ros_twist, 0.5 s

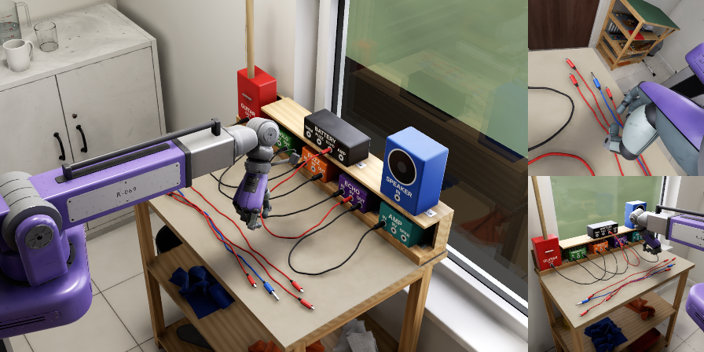R 574 98 938, 18 3 -98, -67 -73 -14, 5, tips 17 30 104, 18 65 105, 6 36 86, -9 32 78, -18 32 70. Base. Camera 221 -1122 2053, 22 76 -61, 96 -28 0

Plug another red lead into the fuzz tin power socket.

twist: {linear: {x: -0.117, y: -0.115, z: -0.104}, angular: {x: -0.05, y: 0.10, z: -0.63}}
gripper: {position: 0.005}
thumb: {thumb_x: 0.000, thumb_y: 0.000, thumb_z: 0.000}
index: {index_x: 0.000, index_y: 0.000, index_z: 0.000}
middle: {middle_x: 0.000, middle_y: 0.000, middle_z: 0.000}
ring: {ring_x: 0.000, ring_y: 0.000, ring_z: 0.000}
little: {little_x: 0.000, little_y: 0.000, little_z: 0.000}
cmd_vel: {linear: {x: 0.000, y: 0.000}, angular: {z: 0.000}}
